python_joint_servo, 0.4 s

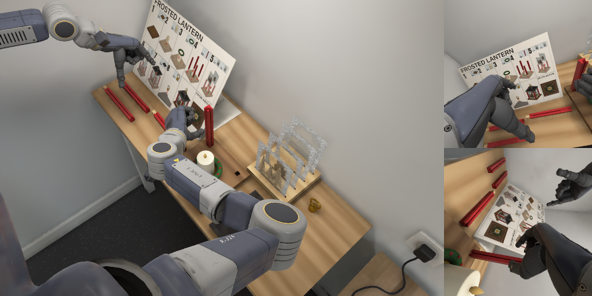R joints 5 58 -106 83 -13 -52 33, 516 127 157, 79 -12 -60, 24 96 11, 19, tips 15 23 124, 16 70 125, 7 44 73, -10 39 64, -22 40 58. L joints 82 83 -99 100 80 -42 26, 496 329 245, 1 -26 -97, -100 -3 -1, 71, tips 15 12 123, 15 -104 124, 6 -44 74, -10 -40 66, -21 -39 60. Torso joints 691. Base. Camera 138 -306 900, 42 36 -83, 67 -74 1
right.servo_j([0.089, 1.019, -1.842, 1.455, -0.229, -0.911, 0.570])
right.gripper.move(0.019)
right.move_thumb(0.015, 0.023, 0.124)
right.move_index(0.016, 0.070, 0.125)
right.move_middle(0.007, 0.044, 0.073)
right.move_ring(-0.010, 0.039, 0.064)
right.move_little(-0.022, 0.040, 0.058)
left.servo_j([1.434, 1.451, -1.726, 1.747, 1.393, -0.741, 0.459])
left.gripper.move(0.071)
left.move_thumb(0.015, 0.012, 0.123)
left.move_index(0.015, -0.104, 0.124)
left.move_middle(0.006, -0.044, 0.074)
left.move_ring(-0.010, -0.040, 0.066)
left.move_little(-0.021, -0.039, 0.060)
torso.move(0.691)
base.move(0.000, 0.000, 0.000)

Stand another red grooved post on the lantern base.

right.servo_j([-0.032, 0.860, -1.646, 1.383, -0.267, -1.013, 0.822])
right.gripper.move(0.018)
right.move_thumb(0.015, 0.024, 0.124)
right.move_middle(0.007, 0.044, 0.074)
right.move_ring(-0.010, 0.040, 0.065)
right.move_little(-0.021, 0.039, 0.059)
left.servo_j([1.434, 1.451, -1.726, 1.747, 1.393, -0.742, 0.460])
left.move_index(0.015, -0.106, 0.124)
left.move_little(-0.022, -0.039, 0.060)
